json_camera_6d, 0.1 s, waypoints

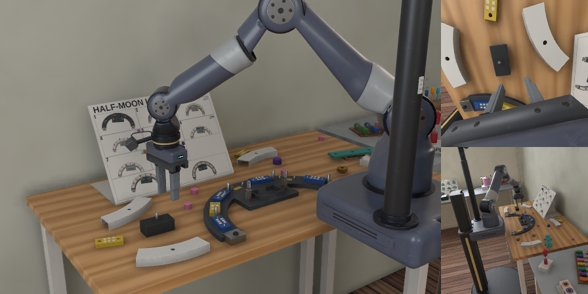R -128 110 1325, 1 94 33, -64 -24 73, 44. Base. Camera 612, -1 -95 -32
{"arm": {"position": [-0.128, 0.110, 1.325], "rotation": [-0.766, 0.219, -0.604, -0.642, -0.243, 0.727], "gripper": 0.044}, "base": [0.000, 0.000, 0.000]}

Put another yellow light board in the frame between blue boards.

{"arm": {"position": [-0.166, 0.122, 1.295], "rotation": [-0.844, 0.180, -0.506, -0.537, -0.264, 0.801], "gripper": 0.044}, "base": [0.000, 0.000, 0.000]}
